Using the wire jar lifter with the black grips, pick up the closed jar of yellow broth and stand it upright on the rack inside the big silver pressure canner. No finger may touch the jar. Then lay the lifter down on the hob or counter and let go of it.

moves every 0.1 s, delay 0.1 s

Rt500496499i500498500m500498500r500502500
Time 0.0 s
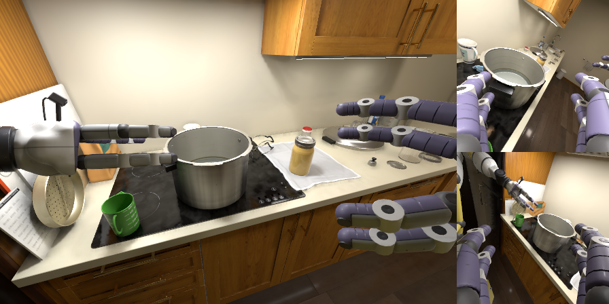C530 R551545311415529545537472589202t529383735i529616735m471616735r471384735e673627278 L447563356576529558565461435202t529617735i529383734m471383734r471617734e300511228

Rt500495498i500497500m500497500r500503500
Ri500495501m500484505r500516505
Ri500494501m500484505r500516505
Ri500494501m500484504r500516504
Ri500494501m500484504r500516504
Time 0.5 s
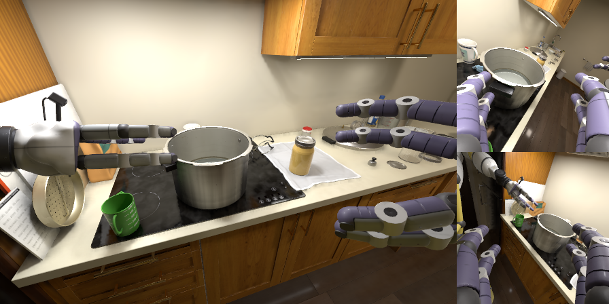C530 R551545311415529545537472589202t529379733i529610736m471601739r471399739e673627278 L447563356576529558565461435202t529617735i529383734m471383734r471617734e300511228

Ri500494501m500484503r500516503
Ri500494501m500484503r500516503
Rt500499500i500495500m500484502r500516502
Rt500498499i500496500m500484501r500516501
Rt500498500i500496500m500484501r500516501
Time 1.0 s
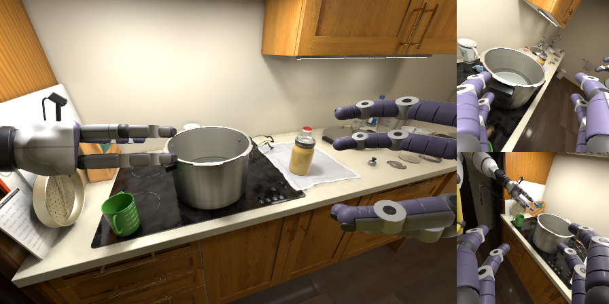C530 R551545311415529545537472589197t529377732i529600737m471573744r471427744e673627278 L447563356576529558565461435202t529617735i529383734m471383734r471617734e300511228

Rt500497499i500495500m500484500r500516500
Ri500495500m500484500r500516500
Rt500497499i500495500m500485499r500515499
R500500501i500495500m500488499r500512499
Rt500497499i500495499m500492498r500508498
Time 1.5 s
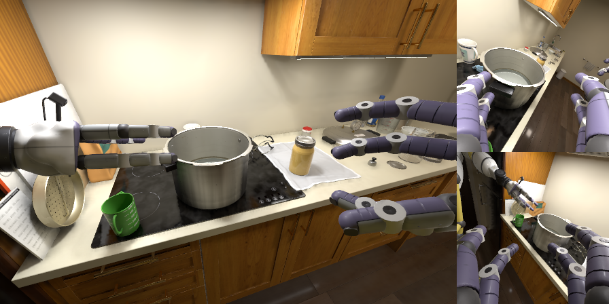C530 R551545311415529545537472589194t529373731i529593737m471551743r471449743e673627278 L447563356576529558565461435202t529617735i529383734m471383734r471617734e300511228

R498501505499501500500i500496499m500494498r500506498
R496502510498503500500t500498499i500495499m500495498r500505498
R493502517496504501500t500498499i500495499m500495498r500505498
R492503522495505501500i500495499m500495498r500505498
R490504530494507501500t500498500i500495500m500495498r500505498
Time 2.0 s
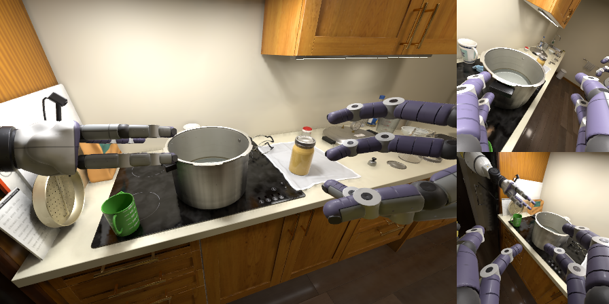C530 R549546317417531547541477588189t529370730i529585735m471541740r471459740e673626279 L447563356576529558565461435202t529617735i529383734m471383734r471617734e300510228

R488505536493509502500i500497500m500496498r500504498
R485507542493511503500m500496498r500504498e487496516
R484508548493512504500m500496498r500504498e482497518
R484509552493513504500m500496498r500504498e480498519
R487508552494512504500m500496498r500504498e480500517
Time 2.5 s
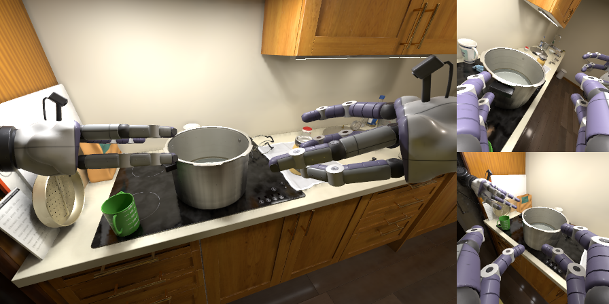C530 R541550339425535556557492582187t529368730i529581735m471534737r471466737e667622287 L447563356576529558565461435202t529617735i529383734m471383734r471617734e300510228

R489509553495511504500m500497498r500503498e480503515
R491509553497509503500e482506512
R494509553499507503500e484508508
R497509553500505502500e485509506
R500509555e487509505
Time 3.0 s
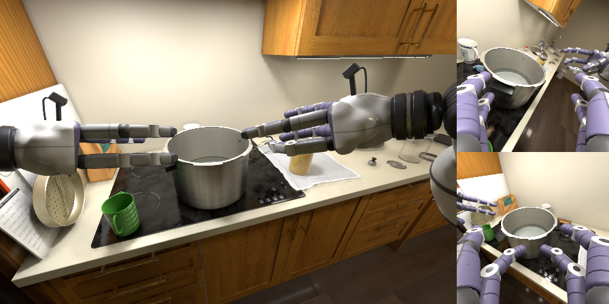C530 R536555369432537563568502573187t529368730i529581735m471531735r471469735e656622296 L447563356576529558565461435202t529617735i529383734m471383734r471617734e300510228

R501510556503502501500e489508503
R502509554e490508503
R504509554504501500500e489506504
R504509555e488504506
R504509555504501500500e487502507
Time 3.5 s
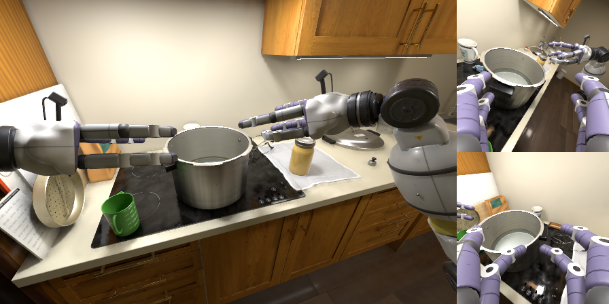C530 R536561399432536563568500573187t529368730i529581735m471531735r471469735e649624299 L447563356576529558565461435202t529617735i529383734m471383734r471617734e300510228

R503510554504501500500e487501507
R504510555504501500500e485499509
R504509555e484498510
R504509555503502500500e483495511
R504509555504502499500e482493512
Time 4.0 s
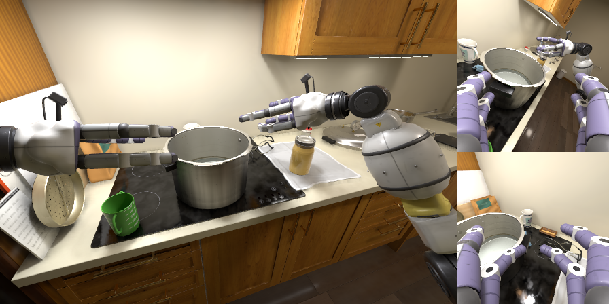C530 R537565429430534563566496575187t529368730i529581735m471531735r471469735e641621305 L447563356576529558565461435202t529617735i529383734m471383734r471617734e300510228

R504510554504502499500e481492512
R504510556503502500500e479489513
R503510554503502500500e478487514
R501511551e477486514
R498514547500503499500e475483514
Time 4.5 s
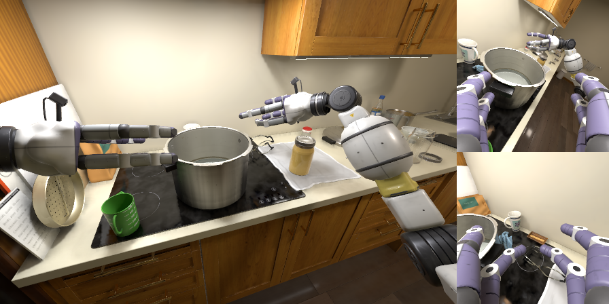C530 R538571458429532563564493576187t529368730i529581735m471531735r471469735e630614314 L447563356576529558565461435202t529617735i529383734m471383734r471617734e300510228

R493516542498503499500
R488518536496504499500
R484522529493505499500
R479525522490506499500
R475528515488506498500
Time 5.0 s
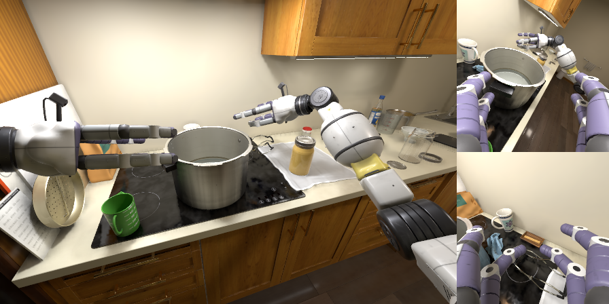C530 R530583478430540560566502575187t529368730i529581735m471531735r471469735e612599323 L447563356576529558565461435202t529617735i529383734m471383734r471617734e300510228

R471530510487506498500
R470530506486506498500
R471528504486506498500
R475524502488506498500
R480519501491505498500
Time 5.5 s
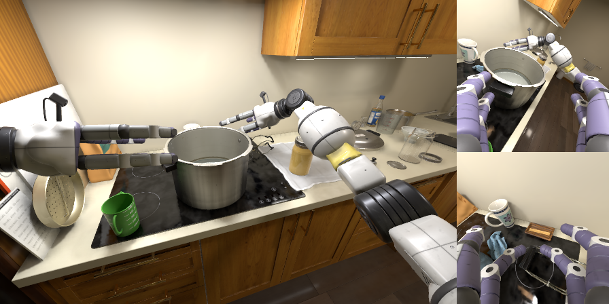C530 R516598481435554554571517568187t529368730i529581735m471531735r471469735e598590326 L447563356576529558565461435202t529617735i529383734m471383734r471617734e300510228

R485516501493504498500
R488511501494502498500
R493507500496501499500
R496503500498501499500
hold
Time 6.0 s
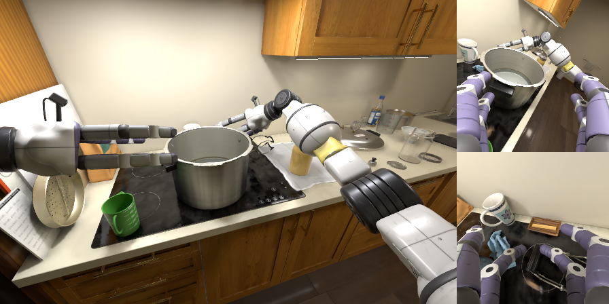C530 R510605481439561550575523562187t529368730i529581735m471531735r471469735e588583327 L447563356576529558565461435202t529617735i529383734m471383734r471617734e300510229

hold
hold
R499503499
R499508497499500500500
R498514495497499499500
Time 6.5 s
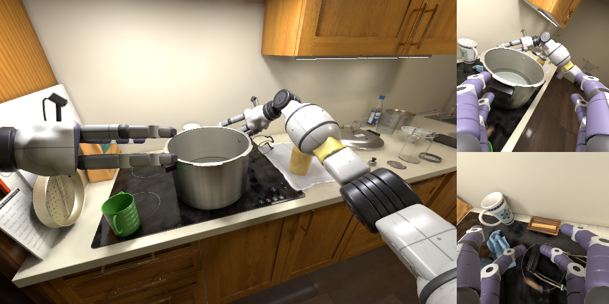C530 R510606481440562550575523562187t529368730i529581735m471531735r471469735e588583328 L447563356576529558565461435202t529617735i529383734m471383734r471617734e300511229

R498518493496499499500
R497521493496499499500
R498523494497499499500e496511499
R499522496498500499500
R499520497498500500500
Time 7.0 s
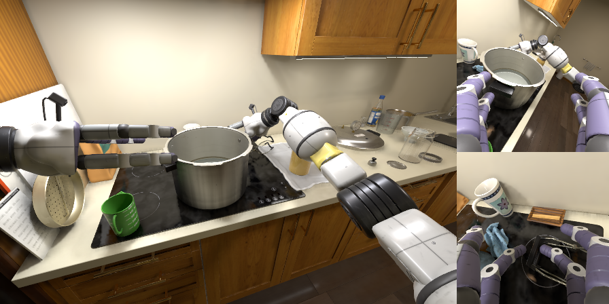C530 R509617477440566546575525561187t529368730i529581735m471531735r471469735e587586327 L447563356576529558565461435202t529617735i529383734m471383734r471617734e300510228

R499514498
R500511498
R500507498
hold
R501500499
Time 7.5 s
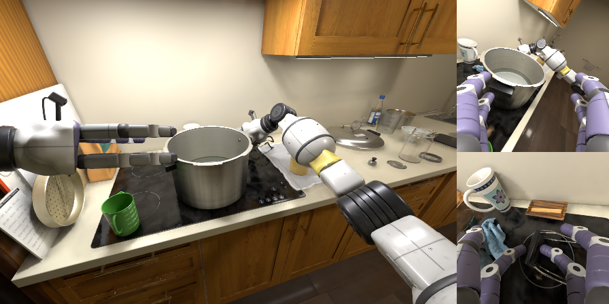C530 R508623476440566545575526561187t529368730i529581735m471531735r471469735e588592326 L447563356576529558565461435202t529617735i529383734m471383734r471617734e300510228

hold
hold
hold
Rm500494501r500506501
R500500500m500491500r500509500
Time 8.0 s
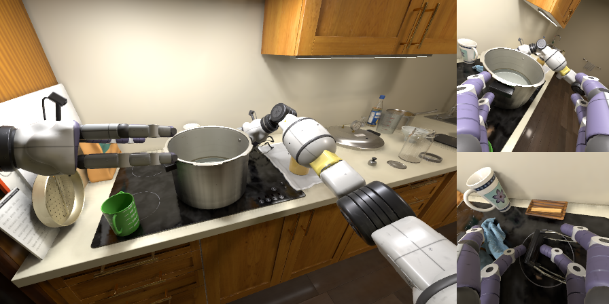C530 R509623476440566545575526561187t529368730i529581735m471530735r471469735e588592327 L447563356576529558565461435202t529617735i529383734m471383734r471617734e300510228

Rm500490499r500510499
Rm500489498r500511498
Rm500489497r500511497
Rm500488497r500512497
Rm500488496r500512496
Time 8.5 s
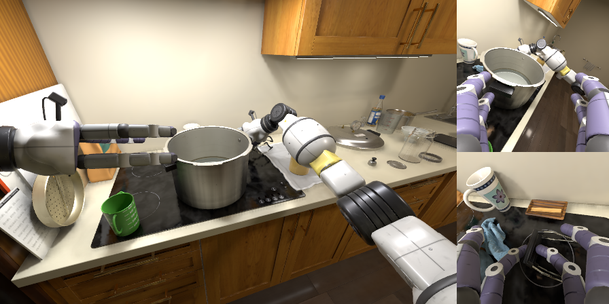C530 R509623476440566545575526561187t529368730i529581735m471518734r471481734e588592327 L447563356576529558565461435202t529617735i529383734m471383734r471617734e300510228

R500500500500500500500
Ri500499499m500494498r501507497
Rm499495499
Ri500499499m499496499r501505498
hold
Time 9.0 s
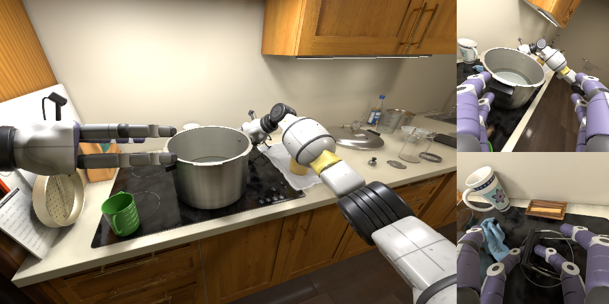C530 R509623476441567545575525561186t529368730i529580734m471515734r471485733e588592326 L447563356576529558565461435202t529617735i529383734m471383734r471617734e300510228

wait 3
R500498500
R501496501500500500500
R502492501500501499500
R502489501500502499500i500501501
R503485502500502499500m500494498r500505498
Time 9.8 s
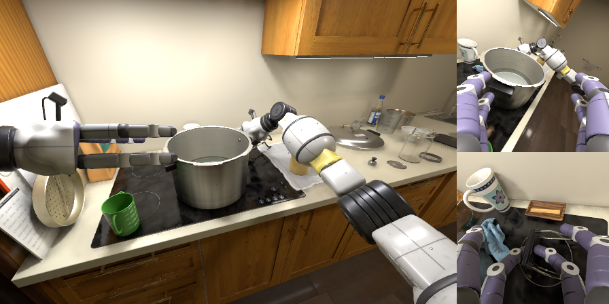C530 R509622476442567546576524561186t529368730i529580734m471514733r471486733e588591327 L447563356576529558565461435202t529617735i529383734m471383734r471617734e300510228

R505482503500502498500m500493498r500505498
R507478503500503497500m500494498r500507498
R508474503501504496500
R508477503501504496500r500506498
R504488502
